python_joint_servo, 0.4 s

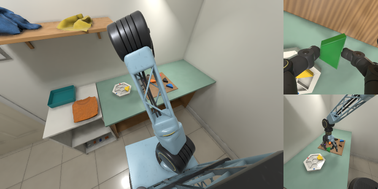R joints -26 34 -34 104 22 52 135, 698 -6 85, -4 -2 -100, -89 -45 4, 38, tips 0 -32 176, 30 95 176, 0 29 178, -30 95 176. Torso joints 353. Camera 15 179 742, 63 -20 -75, -30 -95 0
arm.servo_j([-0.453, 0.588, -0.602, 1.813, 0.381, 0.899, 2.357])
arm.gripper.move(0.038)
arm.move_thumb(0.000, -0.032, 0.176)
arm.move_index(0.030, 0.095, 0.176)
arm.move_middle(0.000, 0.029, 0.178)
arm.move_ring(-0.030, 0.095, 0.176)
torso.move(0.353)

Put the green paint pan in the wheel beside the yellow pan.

arm.servo_j([-0.471, 0.562, -0.392, 1.772, 0.255, 0.898, 2.781])
arm.gripper.move(0.023)
arm.move_thumb(0.000, -0.021, 0.173)
arm.move_index(0.030, 0.094, 0.176)
arm.move_middle(0.000, 0.013, 0.173)
arm.move_ring(-0.030, 0.094, 0.176)
